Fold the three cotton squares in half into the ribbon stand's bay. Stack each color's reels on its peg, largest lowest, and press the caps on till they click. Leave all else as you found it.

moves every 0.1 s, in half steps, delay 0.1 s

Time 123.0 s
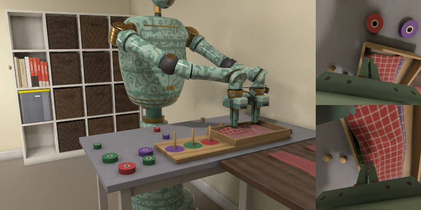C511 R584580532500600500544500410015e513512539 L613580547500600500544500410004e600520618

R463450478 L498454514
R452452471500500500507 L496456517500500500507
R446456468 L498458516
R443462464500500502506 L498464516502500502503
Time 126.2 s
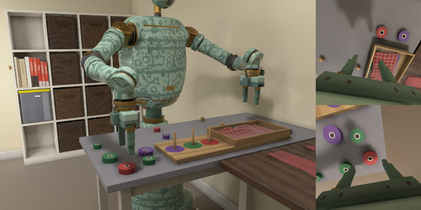C511 R475576448500600501544501410078e436508508 L611561558500600500544500410062e610516631

hold
hold
hold
hold
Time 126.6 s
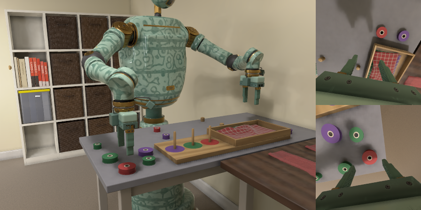C511 R474576448500600500544500410078e436508508 L611561558500600500544500410062e610516631

R500508500
R502518498
R504530496498502500500
R501536494
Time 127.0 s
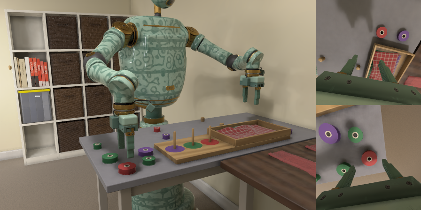C511 R475579447500600500544500410078e438509508 L611561558500600500544500410062e610516631

R502538498
R500534498
R500530500
R500528500
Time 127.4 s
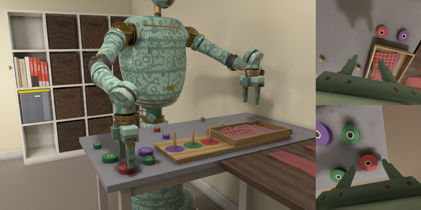C511 R475587446500600499543500410078e443512509 L611561558500600500544500410062e610516631

R500522502
R500514500
hold
hold
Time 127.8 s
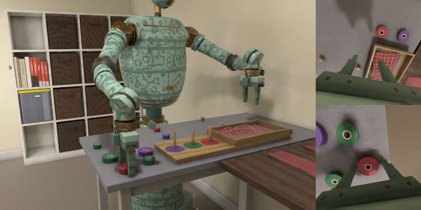C511 R475592446500600499543500410078e446514509 L611561558500600500544500410062e610516631

hold
hold
R498500502500500500494
hold
R500498500500500500494
